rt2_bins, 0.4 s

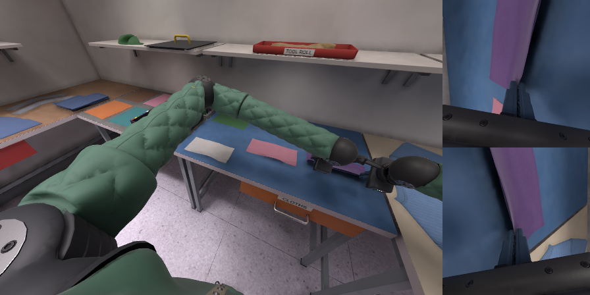R 712 -339 794, 61 -2 -79, 79 -7 61, 2. L 725 -171 794, 61 -2 -79, -79 7 -61, 2. Base. Camera 139 30 1272, 69 31 -65, 41 -91 -1

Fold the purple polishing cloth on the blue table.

0 109 129 118 128 122 128 246 109 129 118 128 122 128 255 128 128 128
